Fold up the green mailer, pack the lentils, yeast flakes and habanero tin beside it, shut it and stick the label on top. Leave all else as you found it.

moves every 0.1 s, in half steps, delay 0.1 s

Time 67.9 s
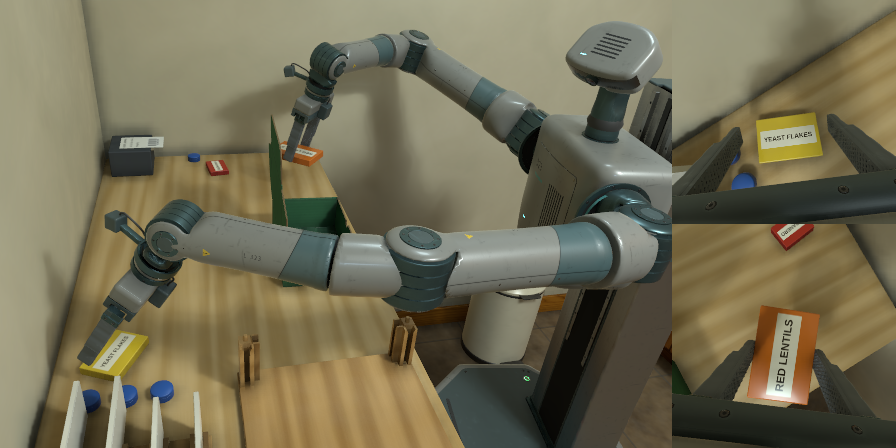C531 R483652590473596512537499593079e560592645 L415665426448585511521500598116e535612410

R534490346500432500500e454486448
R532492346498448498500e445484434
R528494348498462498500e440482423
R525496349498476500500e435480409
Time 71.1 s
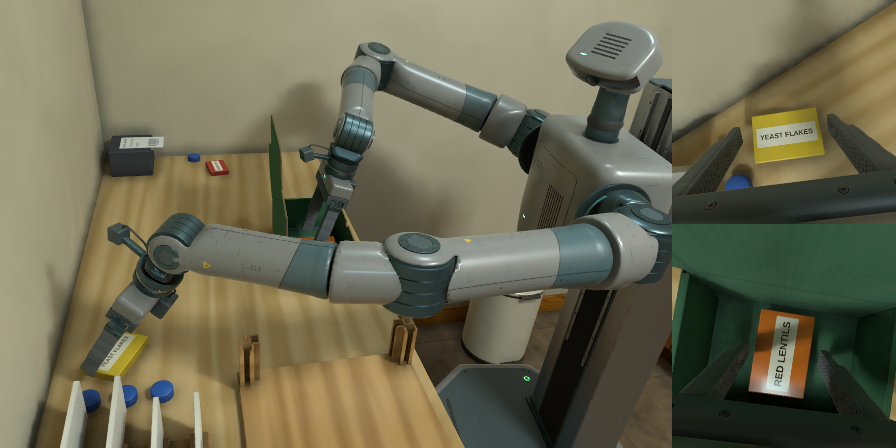C531 R496669515471596495481500598094e531592601 L416672426449585512522500598116e536615409

R493386534502510502497
R482416573502520504500 L504504502500500500500
R474452608504530506500e535480563
R466482636504538506500e538496577
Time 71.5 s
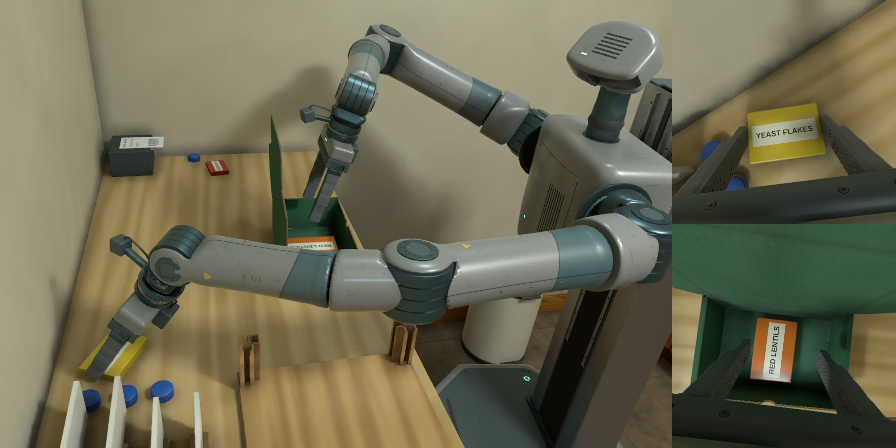C531 R495650520470595497486499599091e535582604 L416676426448585512523500597099e536617409

R463494646504540506497e540504579
R463498648504542506500e538510575
R465498646505542508500e539512571
R465498646505542508500e537512565
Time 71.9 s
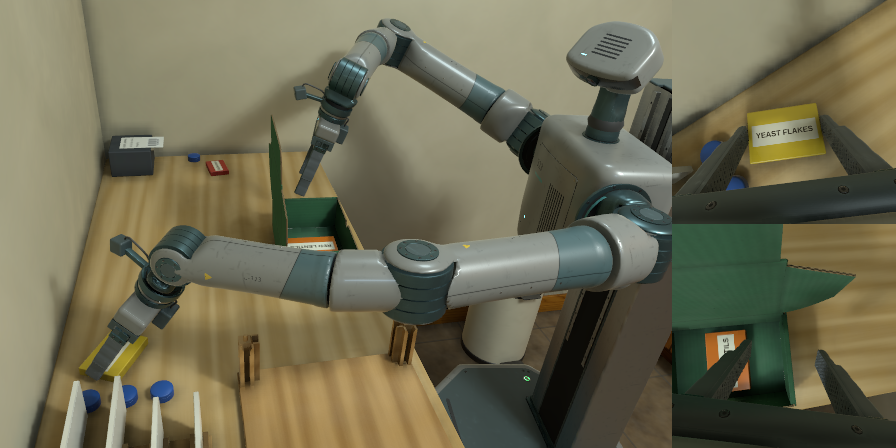C531 R488648543467594505509497600088e543582619 L416676426448585512523500597099e536617409

R465496646505540508497
R459496643505542508500
R451496639505542508500
R432498625505544508500
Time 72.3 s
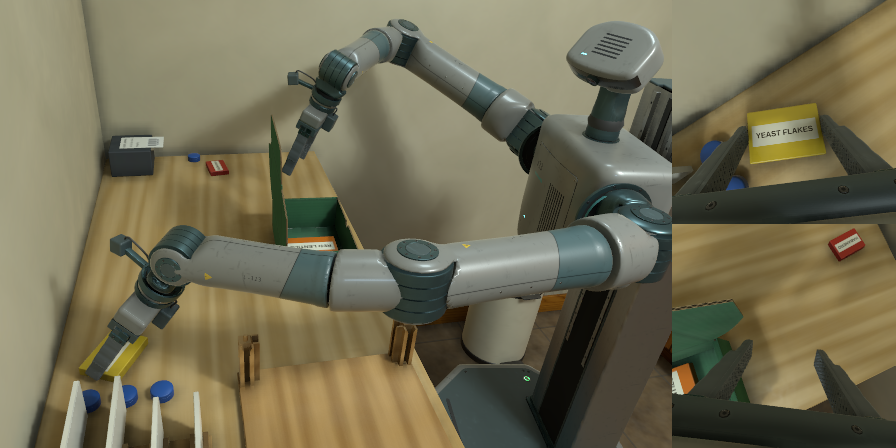C531 R482648568465592516533496594085e550584630 L416676426448585512523500597099e536617409

R413496614505542508496
R396498596505542508500e470508468
R385496586507542509500
R380496577507542509500
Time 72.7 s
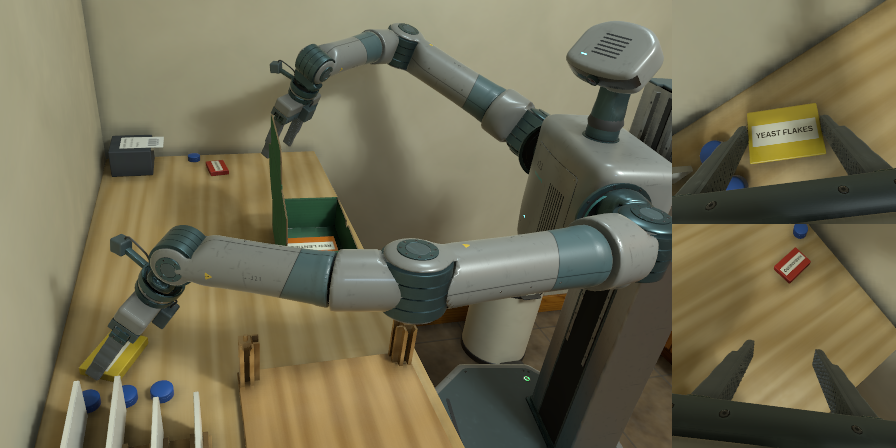C531 R468647589467590527556496583081e550587632 L416676426448585512523500597099e536617409

R378500575505542508496
R382514573505540510500
R388530570505540510500
R401550561507538511500
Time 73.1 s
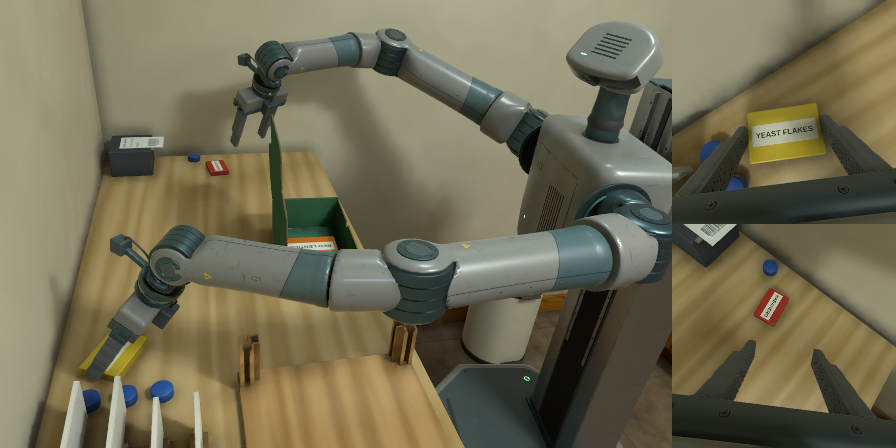C531 R447648603472588537575496566077e540589620 L416676426448585512523500597099e536617409

R412564553505536510500
R429566541505530508497
R446554530505524508500
R460542521504518506500
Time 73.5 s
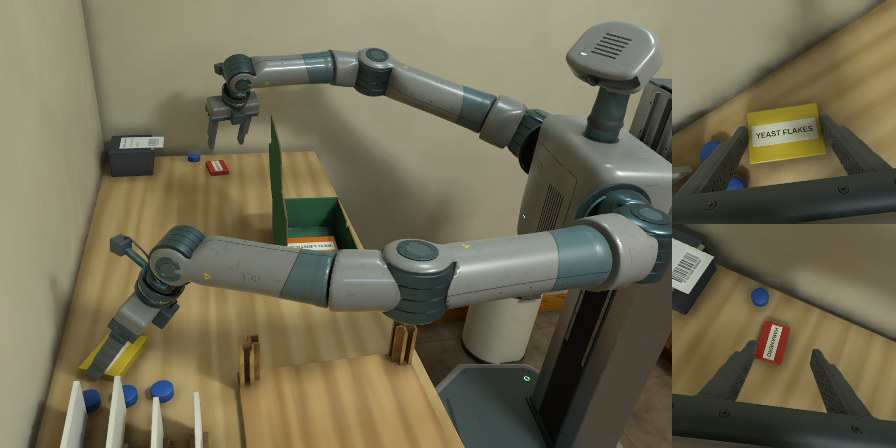C531 R431658613478586545588498547074e530599603 L415676426448585512523500597099e536617409

R469534516504514506500
R479524510502508504500
R492512503502504502500
hold
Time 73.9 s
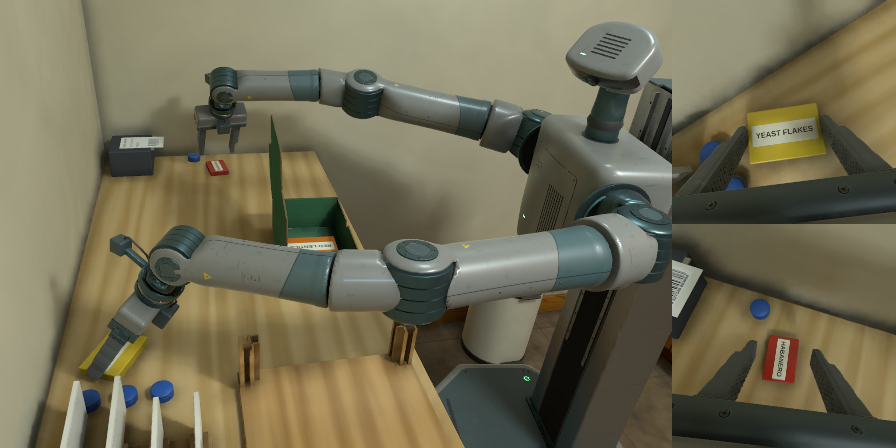C531 R425665617480585549592500538074e524608588 L415676426448585512523500597099e536617409

R504500496
hold
R506500498
hold
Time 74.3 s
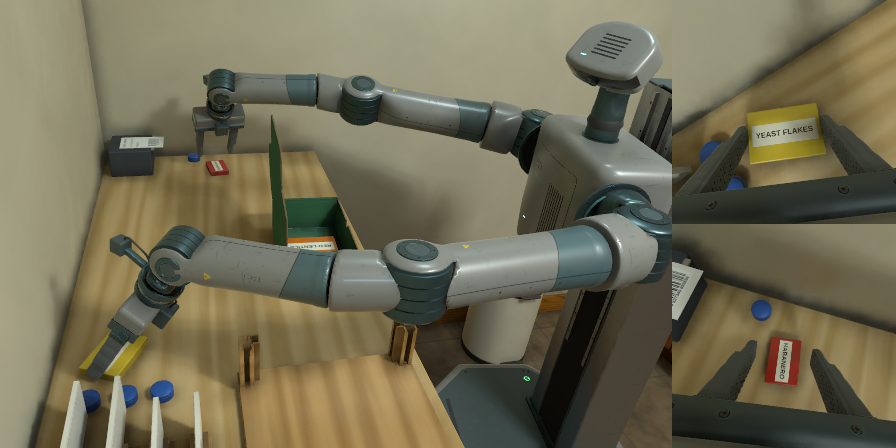C531 R424665617480585549593500538074e523610585 L415676426448585512523500597099e536617409

L506500500500500500496
L506482500
L508456501
L526428506500498500506
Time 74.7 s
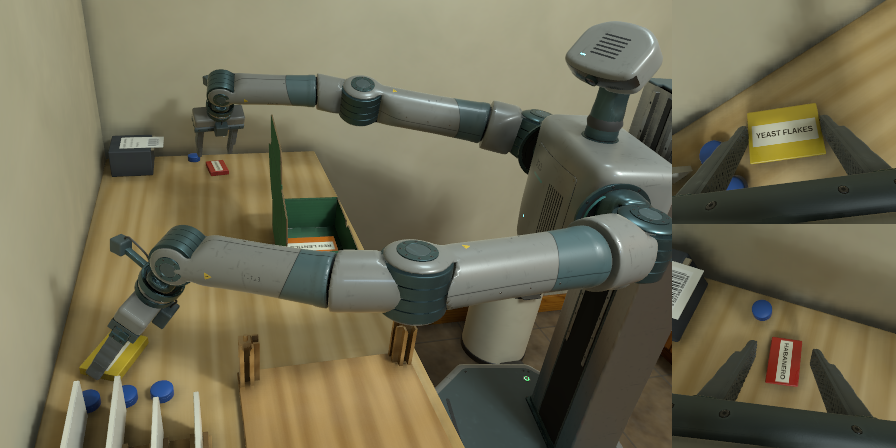C531 R424665617480585549593500538074e523610584 L416675426448585512523500597098e536617408

L551414512500496500500
L577414518500494500500
L597420521502492500500e551442416
L612428527502490498500e558440418
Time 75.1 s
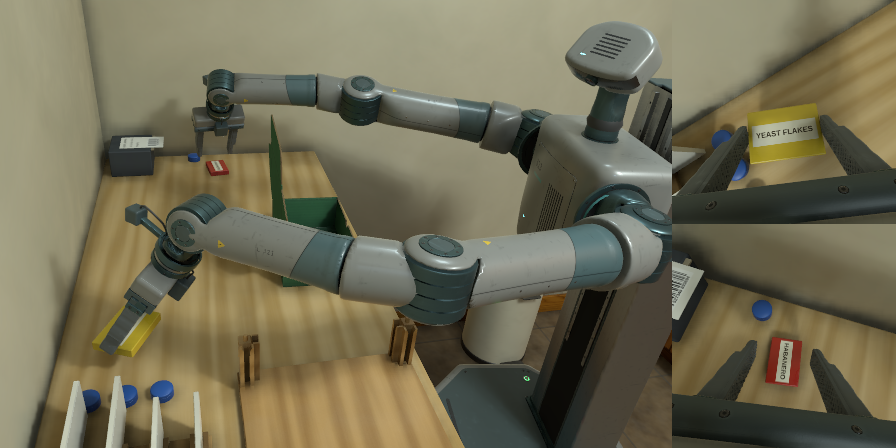C531 R424665617480585549593500538074e523610585 L424662428448585510520501598098e540609399

L626436530502490498500e560444422
L638448533500490498500e562452428
L646466535500490498500e559464434
L650482537500490498500e557472442
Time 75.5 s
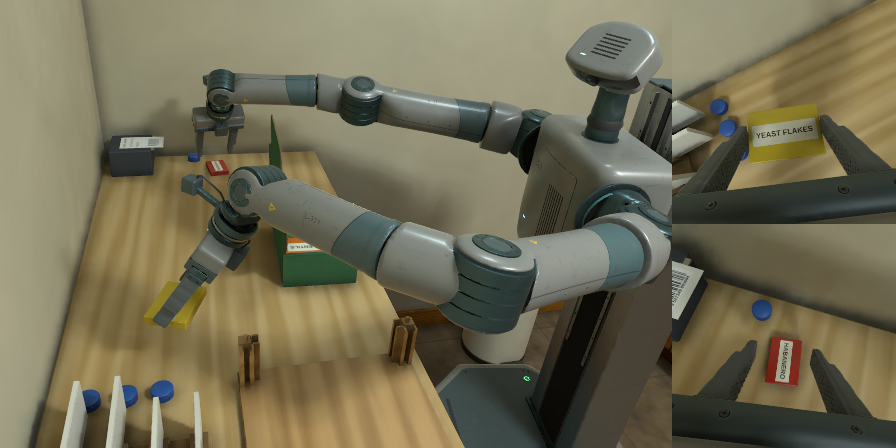C531 R424665617480585549593500538074e523610584 L445651433447584507514500599098e552598384

L650492537500490496500e550478452
L650498535500490496500e545480459
L650498535500488498500
L650500537500488498500
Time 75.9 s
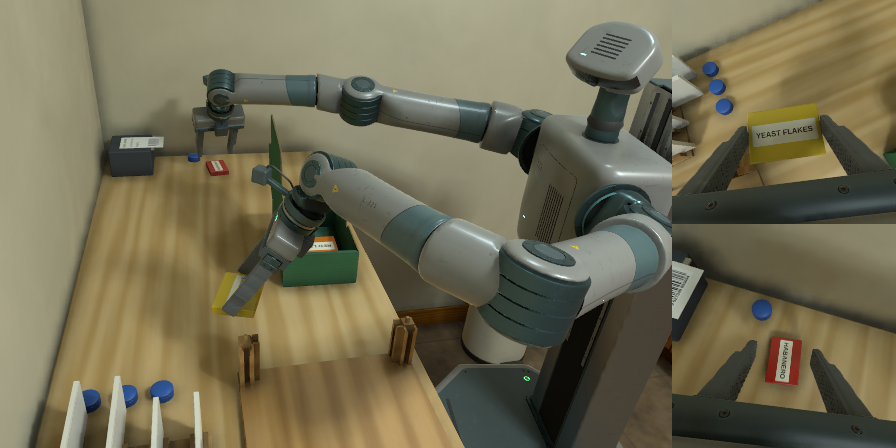C531 R424665617480585549593500538074e523610584 L470650439447584504507500600098e562593374

L649500541500488498500
L638500553500488498500e508478501
L612500581500488498500e475468536
L578498608500488498500e440460578
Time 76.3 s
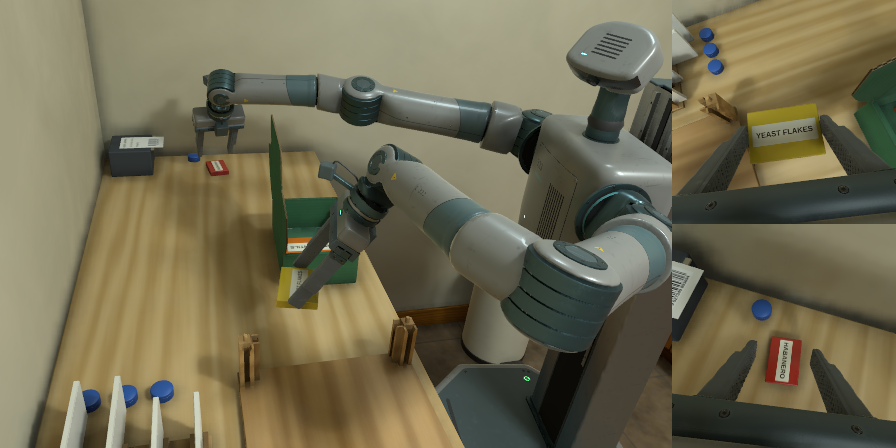C531 R424665617480585549593500538074e523610584 L494650447446584500500500600098e567590370

L538500633500488496500e413460614
L507498647500488498500e403464637
L492500652500490498500e406472649
L488498652502490500500e418478654
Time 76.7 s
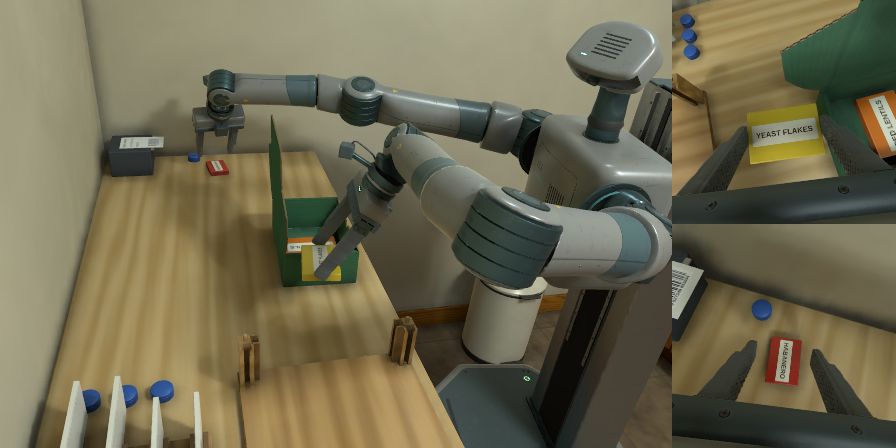C531 R424665617480585549593500538074e523610584 L500650469448585496492500600098e555583387

L487498649502490502500
L487498649502490502500
L487498649500490502500
L487508639500490500500e460502651
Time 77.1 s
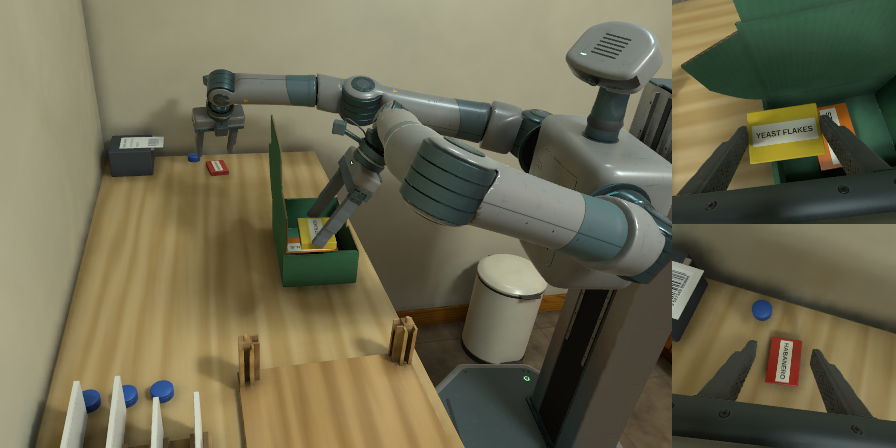C531 R424665617480585549593500538074e523610584 L498650495448585492486500599098e542579413

L492534610
L494566574502496502500
L497592536
L499598512
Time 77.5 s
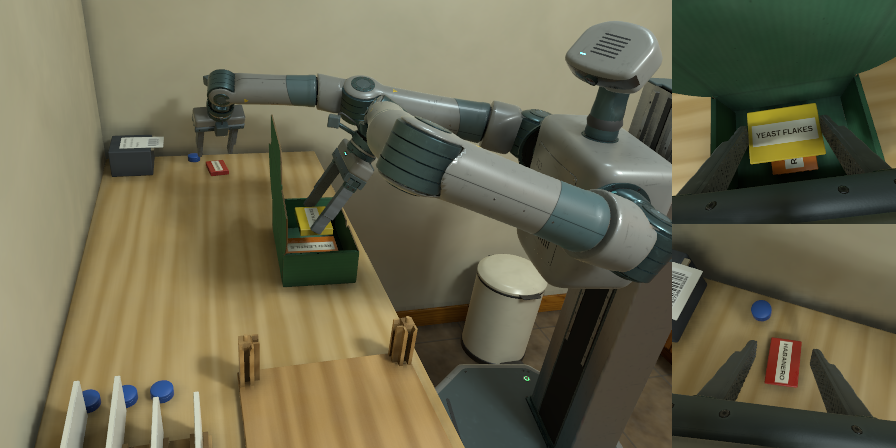C531 R424665618480585549593500538074e523610584 L496657514448585490481501598098e536581436

L502580500
L504554498500500500516
L504526498
hold
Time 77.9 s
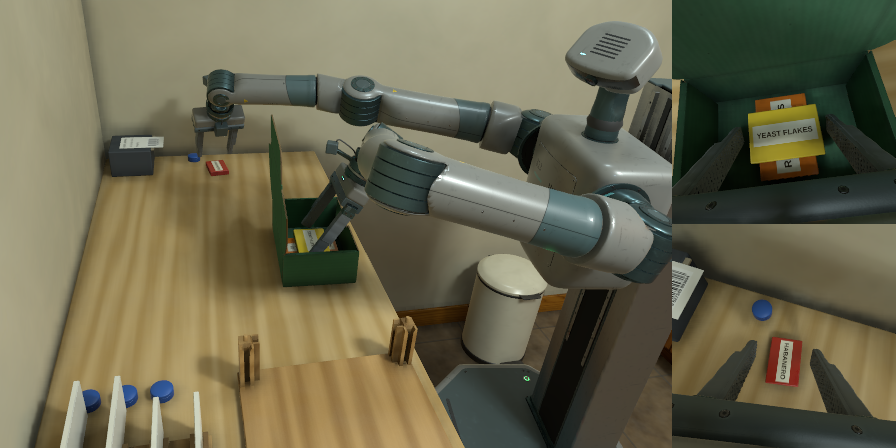C531 R424665617480585549593500538074e523610584 L496670514448585490481500598114e533591439

L502502498
hold
hold
hold
hold
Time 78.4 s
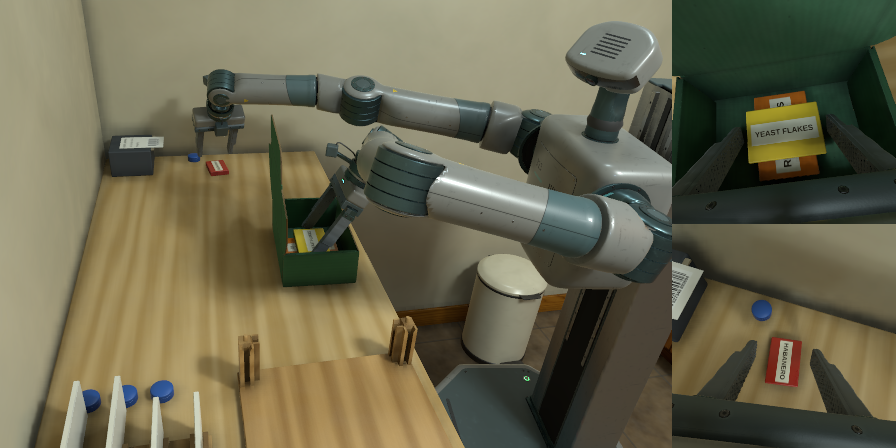C531 R424665617480585549593500538074e523610584 L496671514448585490481500598114e532592439

hold
L500496498
L500496496
Le500498496
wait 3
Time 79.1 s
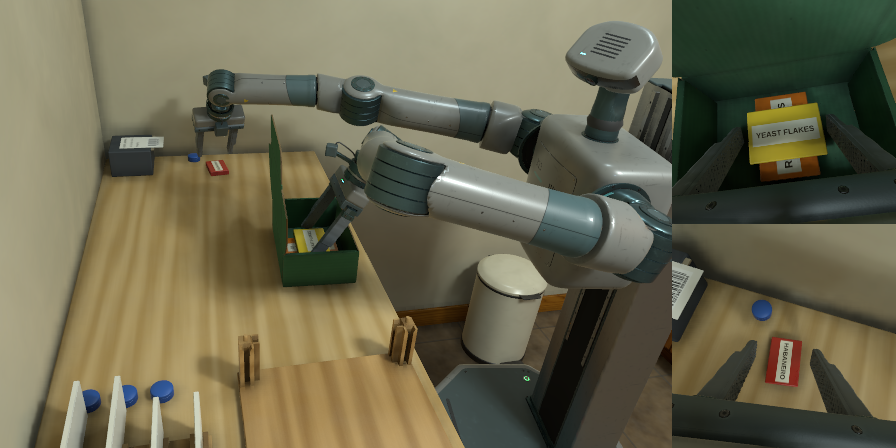C531 R424665617480585549593500538074e523610584 L495671514448585490481500598114e533591439

R508526501 L502472500
R510552503 L502444500
R510564503 L502410498e517450491
R508550503500500500476 L502394494500500498496e521442488
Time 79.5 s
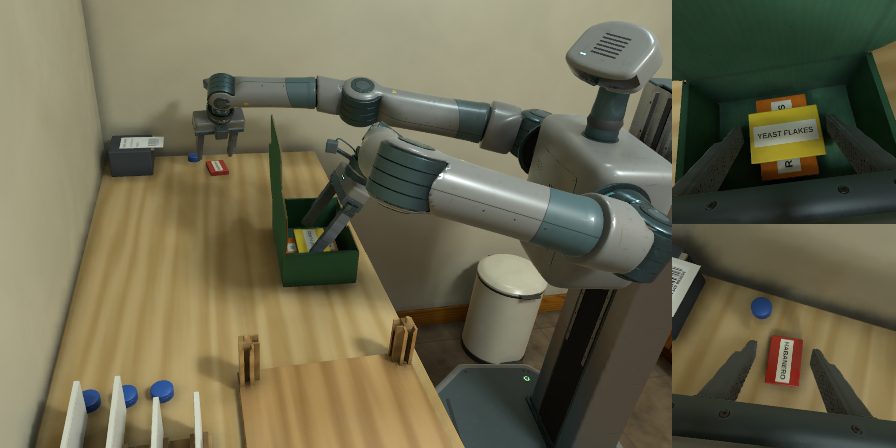C531 R424669617480585549593500538074e523612586 L495667514448585490481500598114e533589439

R506528498 L503382482500502494500e526436472
R506510496 L507382464501506488487
L511390439502512480500
L514404415500518472490
